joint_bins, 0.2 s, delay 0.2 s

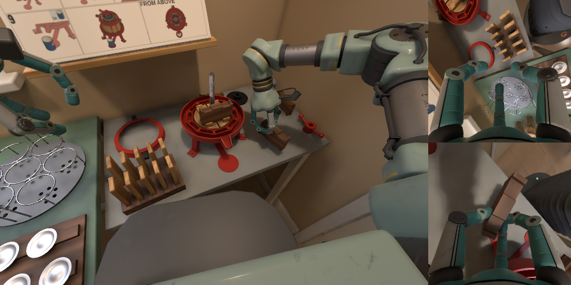R joints 103 37 -115 89 -112 118 71, 467 -281 80, -35 -21 -91, -46 88 -3, 15, tips 0 -23 145, 5 11 140, -6 11 141. L joints 120 56 -75 125 -100 116 -129, 366 204 328, 21 -24 -95, -96 -25 -15, 48, tips 0 32 146, 28 -16 147, -28 -16 147. Torso joints 253. Base. Head -11 51. Camera 100 -15 523, 61 -12 -78, -19 -98 0

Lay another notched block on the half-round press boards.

148 128 122 150 124 127 91 27 128 128 128 128 128 128 128 128 128 128 128 128 128 128 128 128 85 128 128 128 128 128 128 128 128 128 128 128 128 128 128 128
